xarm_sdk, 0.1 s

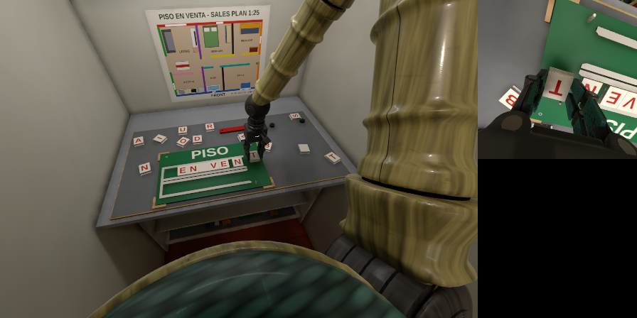R 597 -326 72, 0 0 -100, 22 97 -1, 44. Head -25 48. Camera 121 -34 648, 61 -28 -74, -42 -91 0
arm.set_servo_cartesian([596.9, -326.4, 71.8, -179.7, -0.1, 167.2])
arm.set_gripper_position(331)
head.move(-25.0, 48.0)

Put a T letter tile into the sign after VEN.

arm.set_servo_cartesian([597.5, -324.1, 58.6, -179.2, -0.3, 166.7])
arm.set_gripper_position(302)
